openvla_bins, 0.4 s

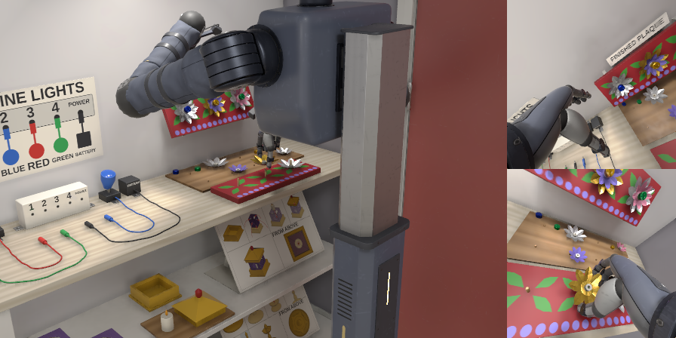R 34 -29 1828, -10 95 31, -34 -32 88, 43, tips 15 7 124, 15 84 125, 6 44 70, -10 40 62, -22 40 56. L -221 -232 1707, 3 94 35, 69 24 -69, 96, tips 15 12 123, 21 -106 124, 4 -106 125, -13 -107 122, -28 -104 102. Base. Camera 683, -2 -94 -35

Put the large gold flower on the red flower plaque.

131 135 130 128 127 127 74 128 128 128 128 128 128 128 128 128 128 128 128 128 128 128 128 128 128 128 128 128 255 128 128 128 128 128 128 128 128 128 128 128 128 128 128 128 128 128 128
